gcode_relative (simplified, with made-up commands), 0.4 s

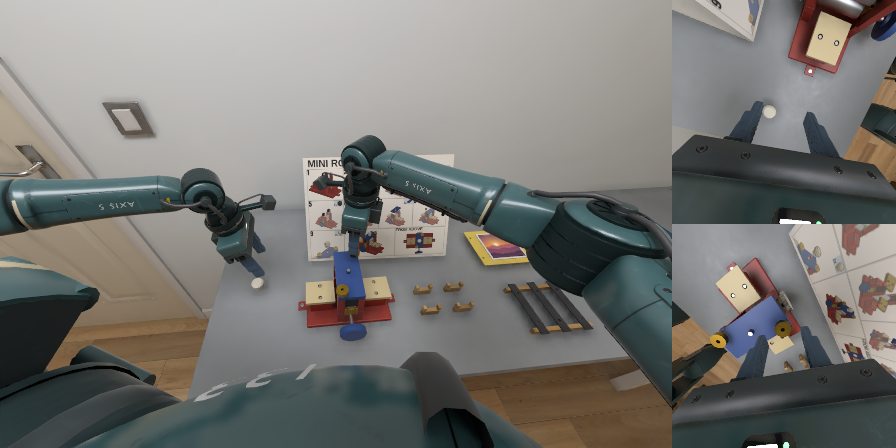R 475 105 183, 0 1 -100, 100 8 0, 46. L 377 306 149, 12 -20 -97, -88 -48 -1, 58. Base. Camera 107 27 598, 68 23 -70, 32 -95 0

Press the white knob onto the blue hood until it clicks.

T1 G91 G1 X-0.3 Y-0.1 Z-0.5
T2 G91 G1 X3.9 Y29.5 Z-46.5 A-2.7 B-2.1 C35.7 S58.1
